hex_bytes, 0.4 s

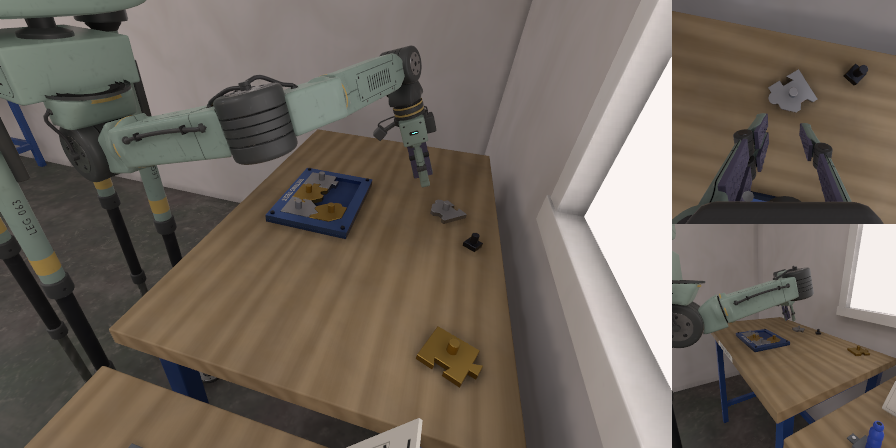R 222 368 742, 36 93 -4, -10 0 -99, 40. Base. Camera 461, 3 57 82, 100 -5 0

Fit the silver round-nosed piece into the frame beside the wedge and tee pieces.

9E488D97574E81B9CDAA0800800800
